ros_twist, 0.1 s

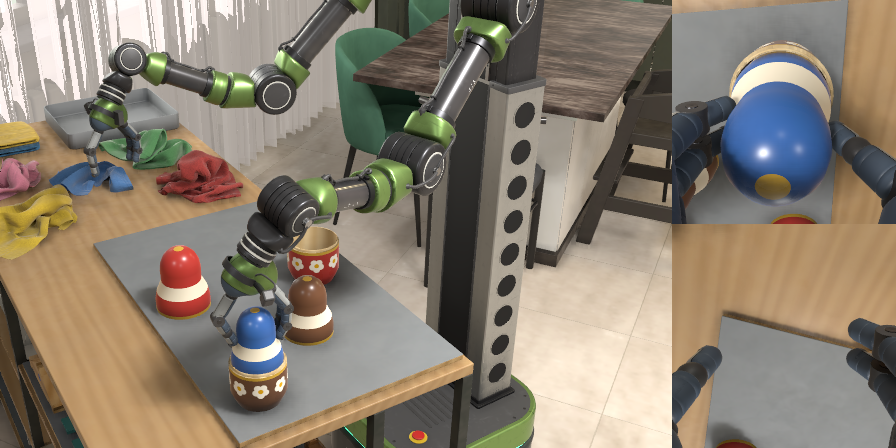R 711 -331 174, 0 0 -100, -94 -34 0, 89, tips 0 -54 146, 12 53 147, -12 53 147. L 739 403 147, -3 -1 -100, 98 -18 -2, 60, tips 0 36 144, 12 -41 146, -12 -41 147. Base. Camera 1257 1468 977, -48 -74 -47, -84 54 0

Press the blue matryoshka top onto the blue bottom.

right_twist: {linear: {x: 0.000, y: 0.000, z: 0.000}, angular: {x: 0.00, y: 0.00, z: 0.00}}
right_gripper: {position: 0.090}
right_thumb: {thumb_x: 0.000, thumb_y: 0.000, thumb_z: 0.000}
right_index: {index_x: 0.000, index_y: 0.000, index_z: 0.000}
right_middle: {middle_x: 0.000, middle_y: 0.000, middle_z: 0.000}
left_twist: {linear: {x: -0.003, y: 0.008, z: 0.020}, angular: {x: 0.00, y: 0.00, z: 0.00}}
left_gripper: {position: 0.066}
left_thumb: {thumb_x: 0.000, thumb_y: 0.020, thumb_z: -0.001}
left_index: {index_x: 0.000, index_y: -0.011, index_z: -0.001}
left_middle: {middle_x: 0.000, middle_y: -0.011, middle_z: -0.001}
cmd_vel: {linear: {x: 0.000, y: 0.000}, angular: {z: 0.00}}
